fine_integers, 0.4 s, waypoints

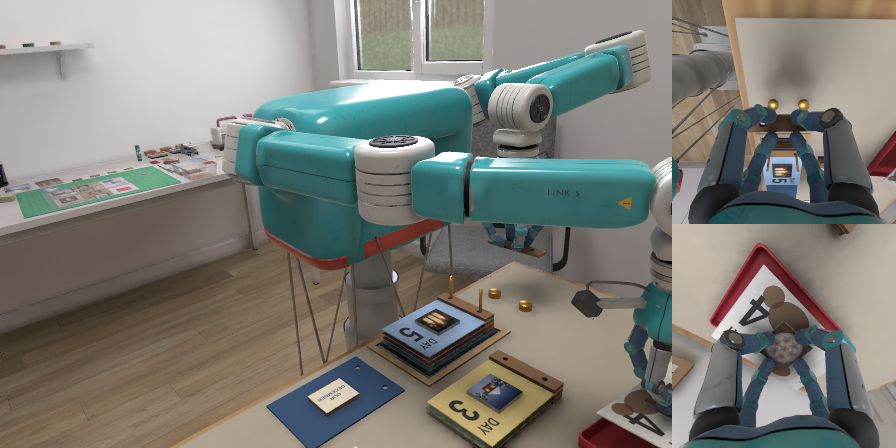R 651 -137 933, 10 3 -99, 15 99 4, 34, tips 0 -22 122, 25 0 122, 0 25 122, -25 0 122. L 350 14 973, 1 0 -100, 70 71 1, 25, tips 0 19 122, 20 0 123, 0 -19 123, -18 0 122. Base. Camera 780 -653 1308, -76 55 -36, 61 79 -8
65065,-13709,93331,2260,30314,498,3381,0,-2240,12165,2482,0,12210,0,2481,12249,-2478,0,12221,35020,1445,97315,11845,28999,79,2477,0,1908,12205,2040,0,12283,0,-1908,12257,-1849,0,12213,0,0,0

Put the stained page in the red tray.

65225,-13840,92258,2271,30298,507,1898,0,-1826,11999,1592,0,11896,0,1553,11904,-1640,0,11904,34990,1449,97319,11842,29000,74,995,0,1266,11908,841,0,11742,0,-715,11746,-903,0,11762,21,4,-7
